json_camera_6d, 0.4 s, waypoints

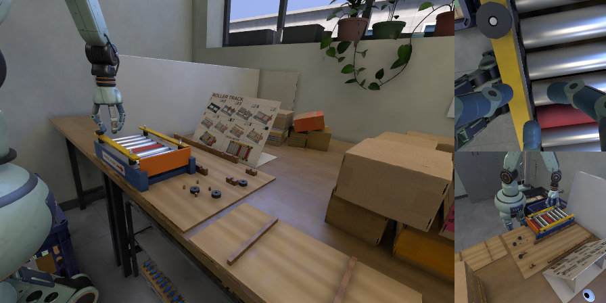R -424 -85 774, -6 94 34, 99 1 15, 38, tips 0 -27 146, 24 12 146, -22 15 146. Base. Camera 1108, 6 -94 -34
{"arm": {"position": [-0.424, -0.085, 0.774], "rotation": [-0.133, -0.341, 0.931, 0.989, 0.011, 0.145], "gripper": 0.038, "thumb": [0.000, -0.027, 0.146], "index": [0.024, 0.012, 0.146], "middle": [-0.022, 0.015, 0.146]}, "base": [0.000, 0.000, 0.000]}

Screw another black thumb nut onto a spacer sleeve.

{"arm": {"position": [-0.337, -0.063, 0.728], "rotation": [-0.533, -0.310, 0.787, 0.844, -0.129, 0.520], "gripper": 0.040, "thumb": [0.000, -0.028, 0.146], "index": [0.024, 0.014, 0.146], "middle": [-0.024, 0.015, 0.146]}, "base": [0.000, 0.000, 0.000]}
